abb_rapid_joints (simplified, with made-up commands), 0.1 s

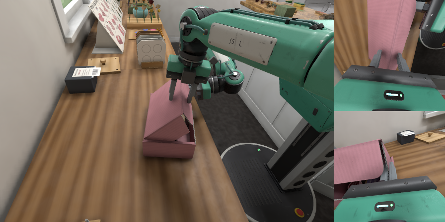R joints 95 29 -111 128 10 -104 113, 594 -109 912, 96 -17 -22, -18 -98 -2, 2. L joints 115 18 -105 89 109 -81 -34, 614 22 977, 11 -2 -99, -98 19 -11, 45. Torso joints 492. Base. Camera 740 443 1310, -15 -73 -67, -99 16 5
T_ROB_R: MoveAbsJ [94.6,28.5,-111.1,127.5,9.8,-104.3,113.0], v10, fine, tool0;
T_ROB_R: g_MoveTo 2.4;
T_ROB_L: MoveAbsJ [115.1,18.2,-104.5,88.5,108.7,-81.3,-34.4], v10, fine, tool0;
T_ROB_L: g_MoveTo 45.3;
Set_torso [491.6];
Set_base [0.0,0.0,0.0];

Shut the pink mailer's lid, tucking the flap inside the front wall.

T_ROB_R: MoveAbsJ [94.4,29.3,-111.0,128.1,9.0,-103.1,113.9], v40, fine, tool0;
T_ROB_R: g_MoveTo 0.5;
T_ROB_L: MoveAbsJ [115.8,19.0,-105.6,91.6,104.9,-77.8,-31.8], v150, fine, tool0;
T_ROB_L: g_MoveTo 41.0;
Set_base [0.1,0.0,0.0];
